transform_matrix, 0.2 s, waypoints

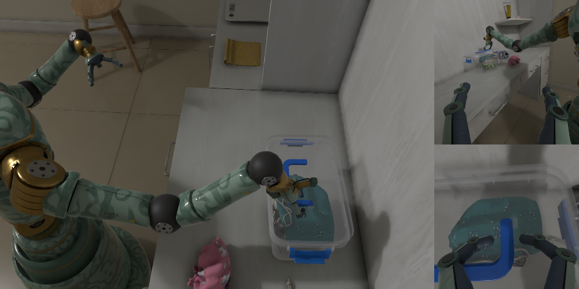R 494 -535 162, 42 -38 -82, -66 -75 0, 26, tips 0 -19 84, 0 18 85. L 371 117 178, -8 -99 -8, -97 10 -23, 83, tips 0 50 96, 0 -49 97. Camera 93 -721 915, 38 47 -80, 76 -65 -1
right matrix: 0.619 -0.663 0.420 0.494 -0.545 -0.748 -0.378 -0.535 0.565 0.005 -0.825 0.162; gripper: 0.026; thumb: 0.000 -0.019 0.084; index: 0.000 0.018 0.085
left matrix: -0.239 -0.968 -0.082 0.371 -0.060 0.099 -0.993 0.117 0.969 -0.233 -0.082 0.178; gripper: 0.083; thumb: 0.000 0.050 0.096; index: 0.000 -0.049 0.097

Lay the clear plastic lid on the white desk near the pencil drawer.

right matrix: 0.620 -0.663 0.419 0.494 -0.545 -0.749 -0.377 -0.535 0.564 0.005 -0.826 0.161; gripper: 0.024; thumb: 0.000 -0.016 0.084; index: 0.000 0.016 0.085
left matrix: -0.240 -0.967 -0.082 0.371 -0.060 0.099 -0.993 0.117 0.969 -0.234 -0.081 0.178
